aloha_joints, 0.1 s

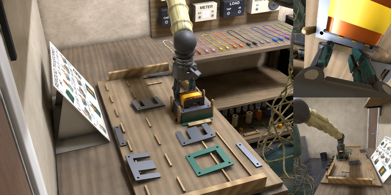R joints 110 43 55 113 96 66 -12, 679 -179 62, 0 0 -100, 97 -24 0, 47. Torso joints 622. Camera 1352 739 728, -41 -76 -51, -86 50 -5
[1.925, 0.753, 0.960, 1.968, 1.683, 1.146, -0.213, 0.42, 0.622]

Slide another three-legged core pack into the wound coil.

[1.947, 0.768, 0.965, 1.977, 1.699, 1.160, -0.227, 0.42, 0.622]
